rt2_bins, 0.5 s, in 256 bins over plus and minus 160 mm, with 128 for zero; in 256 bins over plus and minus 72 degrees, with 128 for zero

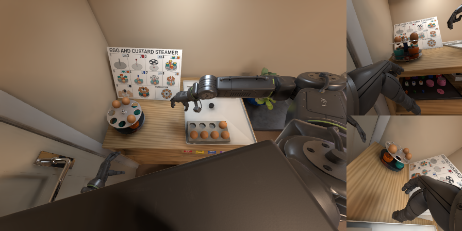R 428 -135 136, 1 0 -100, 62 78 1, 53, tips 13 7 105, 20 72 105, 5 72 106, -8 34 55, -18 33 50. L 265 217 8, 27 -57 -78, -96 -9 -27, 81, tips 13 10 103, 18 -89 104, 3 -90 105, -11 -90 102, -24 -88 86. Base. Head -15 60. Camera 116 -17 631, 48 -13 -87, -26 -97 0

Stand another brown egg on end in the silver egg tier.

0 87 46 114 128 128 130 85 128 128 128 128 128 128 128 128 128 128 128 128 128 128 128 128 128 128 128 128 128 0 128 128 128 128 128 128 128 128 128 128 128 128 128 128 128 128 128 128 128 128
